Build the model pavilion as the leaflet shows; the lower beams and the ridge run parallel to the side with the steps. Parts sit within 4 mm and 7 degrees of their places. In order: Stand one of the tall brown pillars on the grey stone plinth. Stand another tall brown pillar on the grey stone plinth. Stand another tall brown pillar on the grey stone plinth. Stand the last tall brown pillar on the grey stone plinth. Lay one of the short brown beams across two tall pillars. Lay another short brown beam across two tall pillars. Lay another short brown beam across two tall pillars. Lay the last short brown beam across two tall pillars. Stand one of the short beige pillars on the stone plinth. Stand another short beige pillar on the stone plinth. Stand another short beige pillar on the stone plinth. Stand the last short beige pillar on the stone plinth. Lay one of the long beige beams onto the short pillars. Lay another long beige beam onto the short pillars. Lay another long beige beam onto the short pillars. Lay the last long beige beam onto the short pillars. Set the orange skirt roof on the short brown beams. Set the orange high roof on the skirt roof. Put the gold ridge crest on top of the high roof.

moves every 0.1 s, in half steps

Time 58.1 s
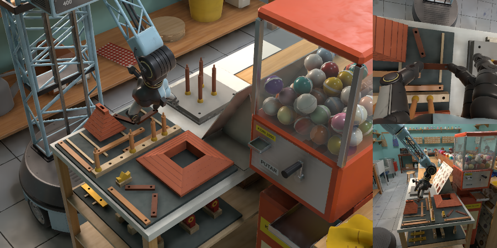C537 R470780636482591538575487565058t500460676i530597676m500542678r470600674e426631660

R548424501498500502500
R573414504498500504500
R589410506496500504500
R594414510496500504500r500498501
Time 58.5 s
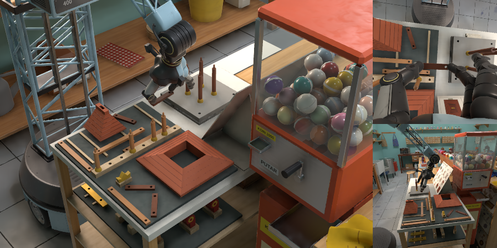C537 R483764636481591537576490565058t500460676i530595676m500542678r470597675e431624667

R596418516497500506500
R599424523497500506500
R599432540496500504500
R597446556496500504500
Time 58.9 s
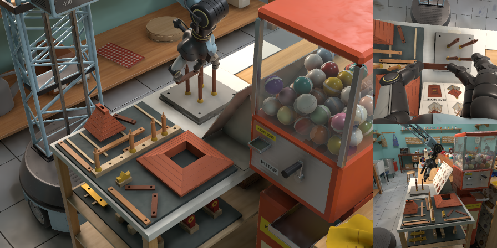C537 R506746643477591534576495565058t500460676i530595676m500542678r470596676e441620675

R583472577496500504500
R570498591496500504500
R551518585498500504500
R535528567
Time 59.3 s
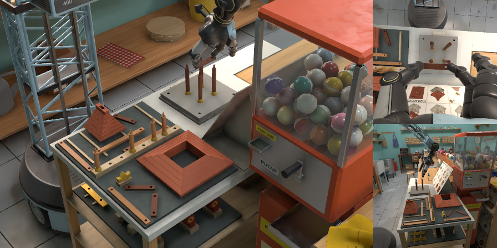C537 R520746661474591532576499565058t500460676i530595676m500542678r470596676e451619683

R520532538500500500500
R510526517
R503518508
R500510502
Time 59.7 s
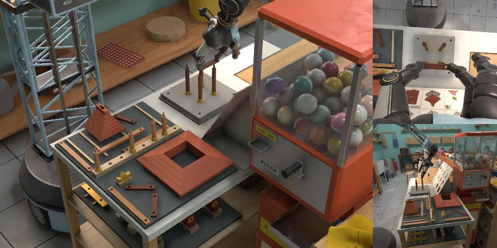C537 R522751665474591531576499565058t500460676i530595676m500542678r470596676e455621684

hold
hold
hold
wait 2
R496510500
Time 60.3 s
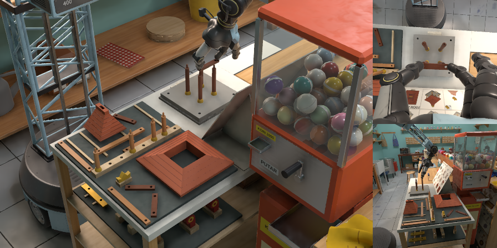C537 R522751665474591532576499565058t500460676i530595676m500542678r470596676e455621683

R494518501
R494524501
R498520500
R500512500
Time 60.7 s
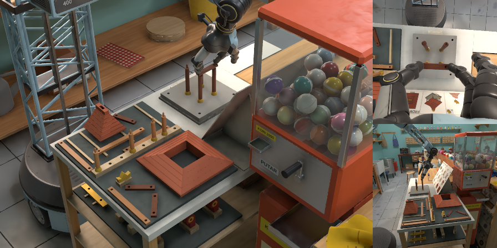C537 R521756665474591532576499565058t500460676i530595676m500542678r470596676e455623682

R500504500
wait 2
Rt500512497
Rt500508498i500508496m500485497r500507496
R500500500t500500499i500520489m500495499r500520488
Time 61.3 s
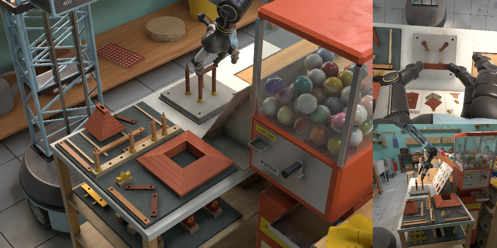C537 R521756665474591531576499565058t500460676i530599674m500542678r470599674e455623682

Rt500494500i500519489m500502500r500520488
Rt500493500i500519487m500503500r500516489
Rt500493500i500514489m500504500r500513490
Rt500496500m500502500
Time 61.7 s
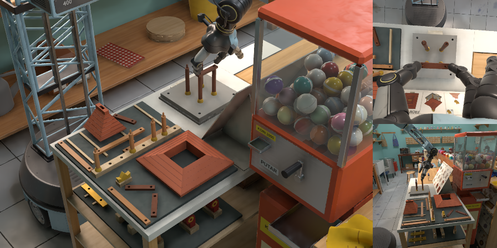C537 R521756665474591532576499565067t500454676i530622659m500544678r470622660e455623682

Rt500499500
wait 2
R500498500
R500496500
R500492500
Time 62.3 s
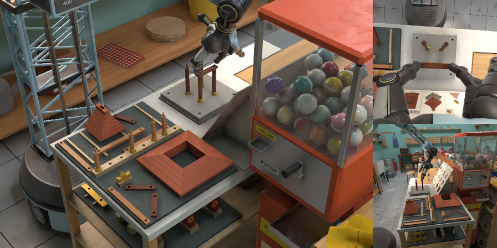C537 R521756665474591532576499565067t500453676i530624657m500544678r470625657e455623682

R500490500
R500488500
R500492500
hold
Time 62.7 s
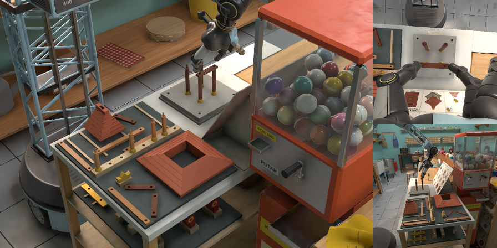C537 R521754665474591532576499565067t500453676i530624657m500544678r470625657e455622683

hold
R496480496
R488460485500502500500
R469452455500510500500
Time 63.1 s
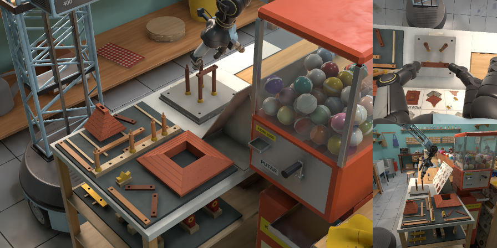C537 R521751664474591531576499565067t500453676i530624657m500544678r470625657e453620683

R448462425500522500500
R433478401500538500500
R428490395502552500500
R430498395502562500500
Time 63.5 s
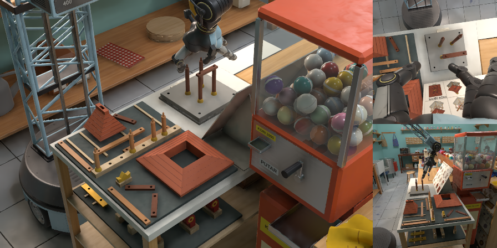C537 R508744645483591537590499543067t500453676i530624657m500544678r470625657e442618678

R436504394500566500500
R438508394500566502500
R444512391500566500500
R448518391498566500500
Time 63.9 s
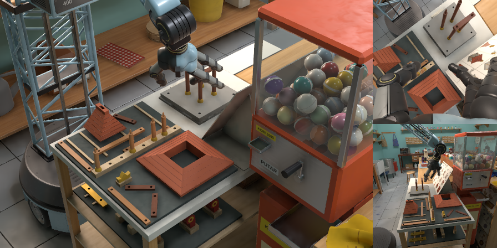C537 R495745622502591541600499495067t500453676i530625657m500544678r470625657e431621669

R450522391498566500500
R456526390498566500500
R460532390498568498500
R466536391498568498500
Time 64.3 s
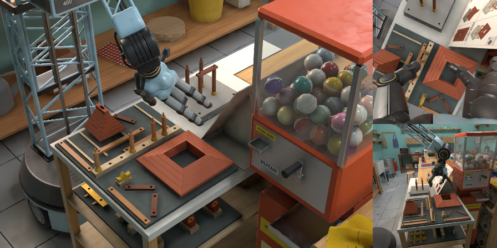C537 R486751598521591535585500448067t500453676i530625657m500544678r470625657e423628661

R470540393498566500500
R476544392498566500500
R478546392498566498500
R478548394496566498500
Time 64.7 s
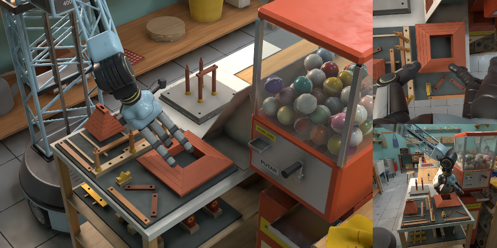C537 R480760574535591521551501414067t500453676i530625657m500544678r470625657e419640654

R481548395496566500500
R485550395496560500500
R485552395496552500500
R486554409496536500500
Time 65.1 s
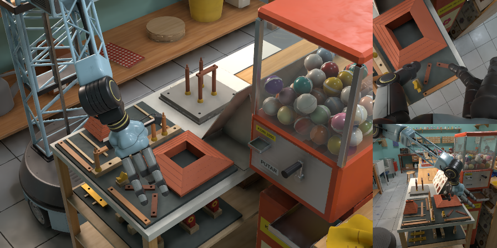C537 R477769554540591506514500401067t500453676i530625657m500544678r470625657e420654648

R490552431496522498500
R496544460496510498500
R500534482498504500500
R503518494
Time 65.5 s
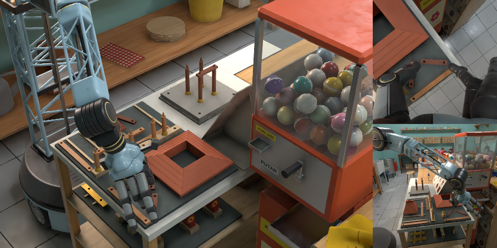C537 R474779541541591499499500400067t500453676i530625657m500544678r470625657e420668644

R504510500498500500500
hold
R500500500
hold
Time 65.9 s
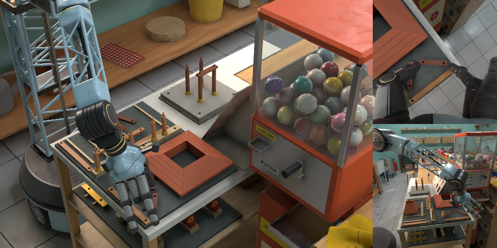C537 R475780541540591499499499400067t500453676i530625657m500544678r470625657e420669644

R500500500
hold
hold
hold
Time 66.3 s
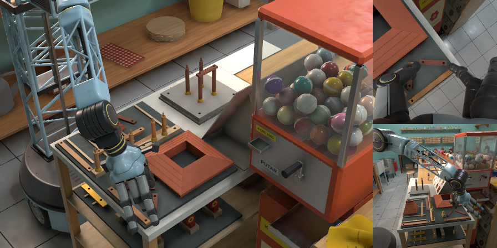C537 R475781541540591499499499400067t500453676i530625657m500544678r470625657e420669644

R508516501
R514530502
R512538503
R506530501
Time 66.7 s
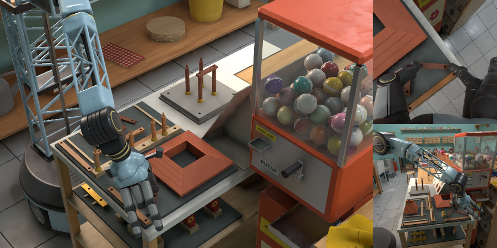C537 R477786541540591499499499400067t500453676i530625657m500544678r470625657e421673643

R500518500
hold
Rt500501500
hold
Rt500502501m500498500
Rt500505500m500495500
hold
Rt500505500m500495500
Rt500505500m500495500
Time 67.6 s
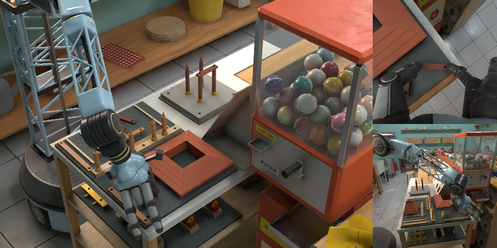C537 R477787541541591499499499400061t500457676i530625657m500541678r470625657e421675643

Rt500505500m500495500
R500506502t500505500m500495500
Rt500501500m500494500
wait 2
Rt500505499i500499501m500493498r500499501
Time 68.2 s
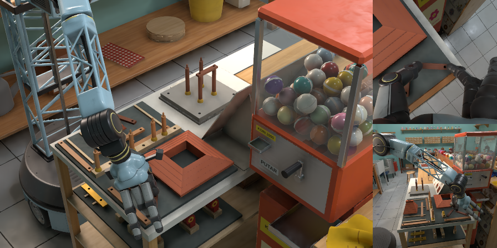C537 R477787541541591498499499400058t500458676i530625657m500539679r470625657e421674643

Rt500509498i500493506m500487497r500496504
Rt500513497m500481495r500492507
Ri500492506r500492507
Ri500492506r500492507
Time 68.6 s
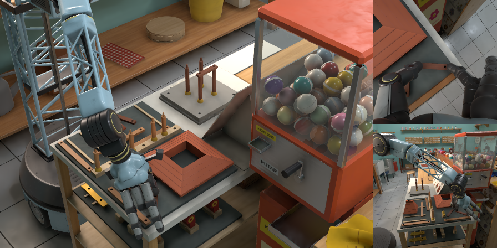C537 R477787541541591498499499400058t500458676i530618663m500539678r470618663e421674643

Ri500492506r500491506
Ri500492505r500493505
Ri500492505r500496503
R500504502i500492505
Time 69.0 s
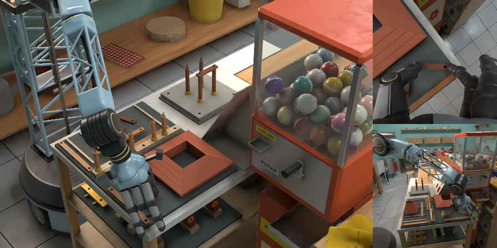C537 R477787541541591498499499400058t500458676i530608669m500539678r470606671e421674643

R500492502i500492505
R500476504i500492504
R502454518500498500500
R502440538500494500500i500496502
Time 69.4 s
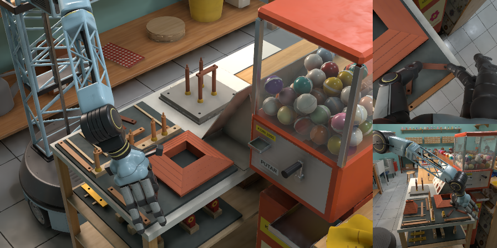C537 R477783542541591499499499400058t500458676i530598675m500539678r470608670e421669644

R505436568500482500500i500496502
R508438594502470500500
R510440608502454500500
R510444612502442502500e499422532
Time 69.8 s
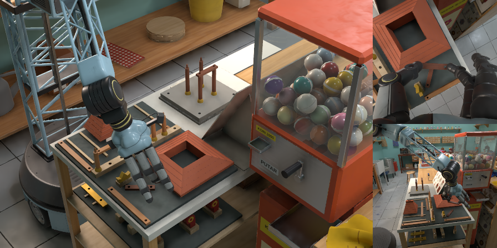C537 R479770560540591506520498402058t500458676i530595676m500539678r470608670e419647650

R510448614502436502500e503434532
R513448615504434502500e503440532
R513448615504432500500e505446532
R514450613504432500500e512448533
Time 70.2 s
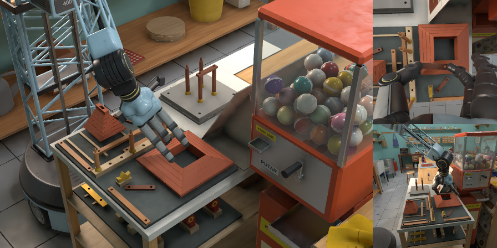C537 R481759585533592523562498422058t500458676i530594677m500539678r470608670e419632658

R519456617504432502500e516452534
R523456616502432502500
R525460618502432502500
R527462618502434502500
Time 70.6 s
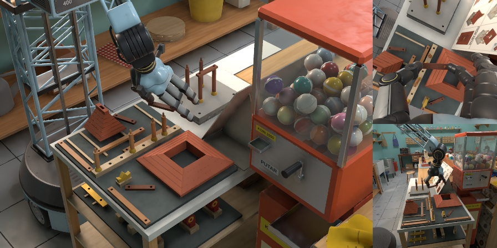C537 R485749610518592536592498460058t500458676i530594677m500539678r470608670e422620666

R531468619504434502500
R535472619502432502500
R541480618502432502500
R547486620502434502500
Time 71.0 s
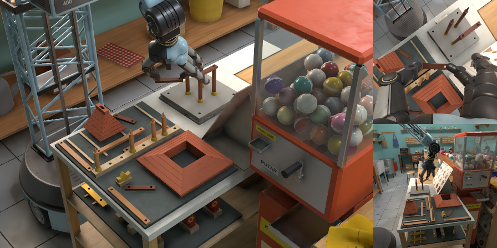C537 R491744635498592540600498508058t500458676i530594677m500539678r470608670e429612676

R553496619502434502500
R555502617502434502500
R559506614500442502500
R556510609500454502500
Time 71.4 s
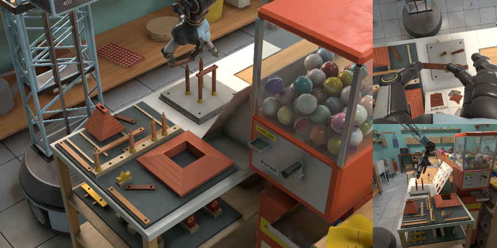C537 R503744660480592535585499552058t500458676i530594677m500539678r470608670e439609685

R546518594500470502500
R536524575502482500500
R523528546
R510526521500496498500
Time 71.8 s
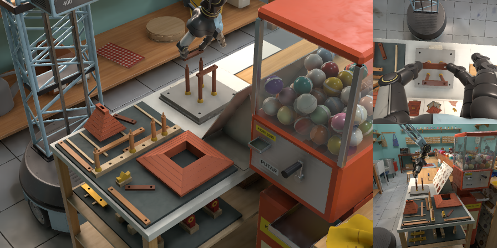C537 R510749676474591531576500565058t500458676i530594677m500539678r470608670e447610689

R503518506
R500508502
hold
R500502500
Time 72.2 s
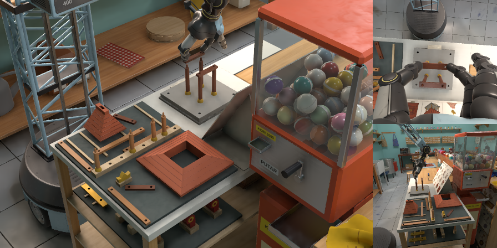C537 R511751677474592531575499566058t500458676i530594677m500539678r470608670e448611689

hold
hold
hold
R500510502500502500500
R500520502
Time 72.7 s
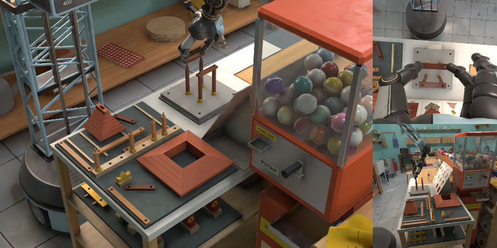C537 R511752677474592531576499565058t500458676i530594677m500539678r470608670e449612688

R500524502
R500520500
R500512500
hold
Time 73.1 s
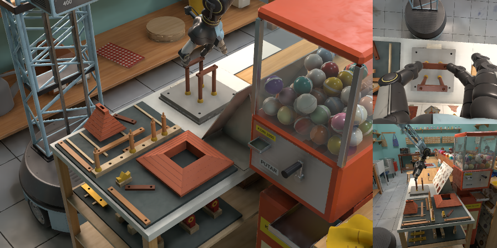C537 R511756677474591531576499565058t500458676i530594677m500539678r470608670e450614687

hold
hold
Rt500511498i500503498m500482496r500501499
Rt500505499i500515492m500491498r500505496
Rt500498500i500524486m500501500r500509493
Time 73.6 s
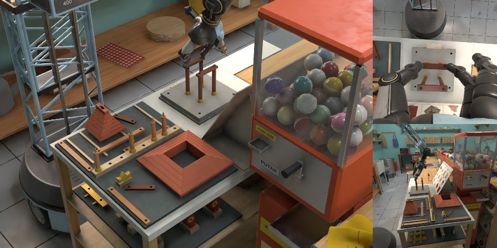C537 R511756677474592531576499565058t500458676i530599674m500539678r470607671e450614687

Rt500495500i500521486m500505500r500519485
Rt500495500i500514489m500506500
Rt500495500i500505495r500512490
R498498500502500502500t500498500i500504497m500502500
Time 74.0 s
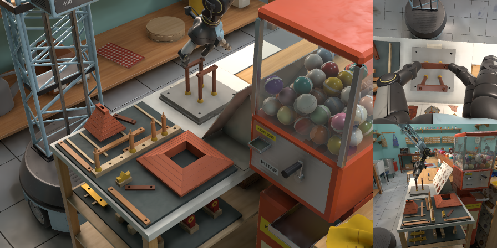C537 R511756677474592531576499565067t500454676i530617664m500544678r470624658e450614687

hold
R500500500500500500500
Ri500505496
R500498500i500505496
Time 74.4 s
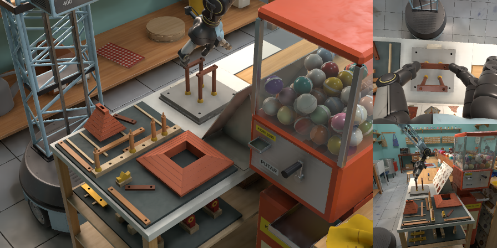C537 R511756677474591532576499565068t500453676i530621661m500545678r470625657e450614687

R500496500
R500492500i500502498
R500488500i500502498
R500488500
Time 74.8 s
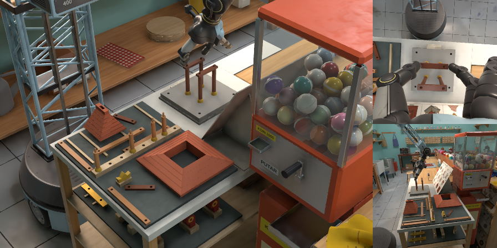C537 R511755677474591531576499565068t500453676i530622659m500545678r470625657e450613687

Ri500503497
hold
hold
R489484495t500501500m500499500
